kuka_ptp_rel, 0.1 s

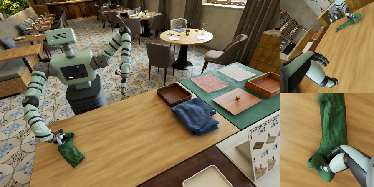R joints 74 26 -63 44 129 -118 86, 512 -113 38, -84 24 -50, 48 -14 -87, 4, tips 14 29 105, 17 45 104, 5 46 104. L joints 27 137 -50 143 72 -9 45, 325 361 181, 0 0 -100, -96 29 0, 48, tips 12 -9 105, 18 -70 105, 4 -70 105. Torso joints 242. Base. Camera 1218 313 853, -77 16 -62, 25 97 -6

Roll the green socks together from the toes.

R: PTP_REL {A1 0.53, A2 -0.87, A3 -0.04, A4 -2.11, A5 -0.47, A6 -0.08, A7 -1.00}
R: GRIP(0.0)
L: GRIP(48.5)
